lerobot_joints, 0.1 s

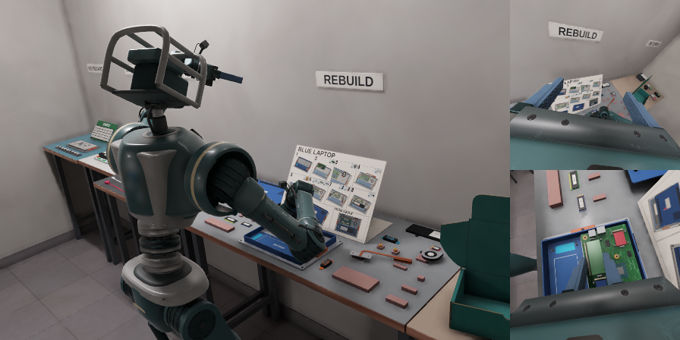R joints 36 16 -49 85 -116 71 -47, 458 35 52, 0 62 -78, 100 0 0, 29. L joints 91 50 -34 123 -98 81 43, 425 134 583, 74 -56 -37, -57 -82 11, 110. Torso joints 449. Base. Camera -556 -1039 811, 61 71 -34, 73 -68 -11
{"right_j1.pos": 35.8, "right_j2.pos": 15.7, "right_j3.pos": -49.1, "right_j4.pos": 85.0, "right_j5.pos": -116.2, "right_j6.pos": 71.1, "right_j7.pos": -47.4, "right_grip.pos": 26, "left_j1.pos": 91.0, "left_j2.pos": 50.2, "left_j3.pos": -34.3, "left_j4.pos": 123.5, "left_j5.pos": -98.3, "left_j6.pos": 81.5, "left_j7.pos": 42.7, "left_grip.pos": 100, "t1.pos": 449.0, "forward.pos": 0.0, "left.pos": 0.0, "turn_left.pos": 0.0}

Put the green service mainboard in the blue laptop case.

{"right_j1.pos": 35.6, "right_j2.pos": 15.3, "right_j3.pos": -49.7, "right_j4.pos": 83.3, "right_j5.pos": -116.6, "right_j6.pos": 70.2, "right_j7.pos": -48.2, "right_grip.pos": 17, "left_j1.pos": 91.0, "left_j2.pos": 50.2, "left_j3.pos": -34.3, "left_j4.pos": 123.5, "left_j5.pos": -98.3, "left_j6.pos": 81.5, "left_j7.pos": 42.8, "left_grip.pos": 100, "t1.pos": 449.0, "forward.pos": -0.3, "left.pos": 0.1, "turn_left.pos": 0.0}
